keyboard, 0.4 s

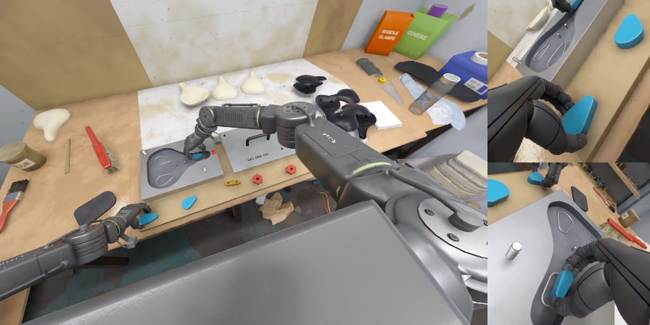R -196 569 393, 0 100 1, -94 0 -35, 36, tips 13 14 104, 20 63 105, 5 63 105, -9 35 47, -18 35 43. L -354 604 139, 0 100 1, -2 1 -100, 33, tips 13 -15 104, 19 -62 105, 5 -61 105, -9 -36 47, -18 -35 43. Camera 635, 0 85 53, 100 0 0

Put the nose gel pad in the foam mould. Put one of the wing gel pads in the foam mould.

R> a1 f6 s2 q1 x15 L> x15
